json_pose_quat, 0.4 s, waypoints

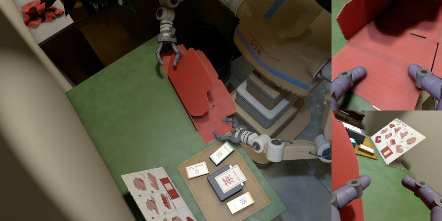R 370 -331 1054, 64 75 -15, 72 -52 45, 43, tips 0 -31 146, 0 29 147. L 380 13 875, 19 -85 -50, -98 -22 0, 58, tips 0 38 146, 0 -37 146. Base. Camera 737 372 2549, -13 -34 -93, -73 66 -14
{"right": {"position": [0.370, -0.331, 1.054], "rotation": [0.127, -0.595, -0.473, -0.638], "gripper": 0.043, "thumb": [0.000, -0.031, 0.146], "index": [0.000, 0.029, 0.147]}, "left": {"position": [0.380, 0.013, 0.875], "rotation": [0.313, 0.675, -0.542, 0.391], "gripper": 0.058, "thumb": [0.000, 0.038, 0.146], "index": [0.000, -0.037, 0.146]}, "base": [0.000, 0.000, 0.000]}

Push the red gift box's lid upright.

{"right": {"position": [0.411, -0.343, 1.056], "rotation": [0.010, -0.521, -0.512, -0.683], "gripper": 0.042, "thumb": [0.000, -0.030, 0.146]}, "left": {"position": [0.377, 0.015, 0.858], "rotation": [0.303, 0.683, -0.546, 0.380], "gripper": 0.043, "thumb": [0.000, 0.031, 0.146], "index": [0.000, -0.026, 0.145]}}
